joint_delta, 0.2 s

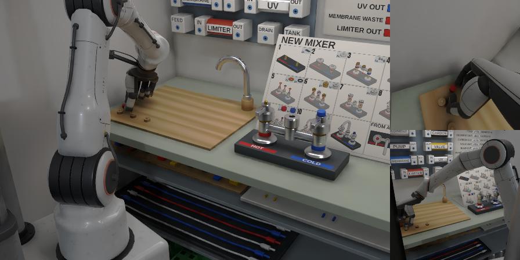R joints -37 20 103 39 39 -59, 475 477 7, -26 17 -95, 58 82 -1, 17, tips 24 39 155, 24 94 156, 9 62 105, -14 57 93, -30 55 84. Torso joints 387. Base. Camera -274 -738 587, 59 68 -43, 74 -67 -4

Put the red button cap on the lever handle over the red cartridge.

R500501500501499499493t500505500i500495500m500500500r500500500l500500500
